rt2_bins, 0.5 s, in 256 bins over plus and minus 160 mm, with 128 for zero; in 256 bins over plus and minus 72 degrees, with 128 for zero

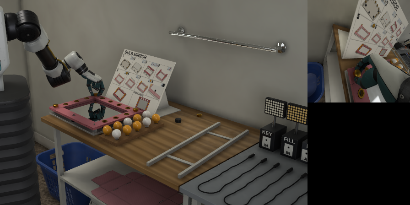R 450 -534 56, 0 1 -100, -33 -94 -1, 17, tips 11 31 124, 24 63 125, 6 63 125, -10 43 55, -22 42 51. Base. Camera -1706 -84 779, 88 -32 -34, -35 -94 -1

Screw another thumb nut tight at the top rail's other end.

0 129 127 128 127 128 97 250 128 128 128 128 128 128 128 128 128 128 128 128 128 128 128 128 128 128
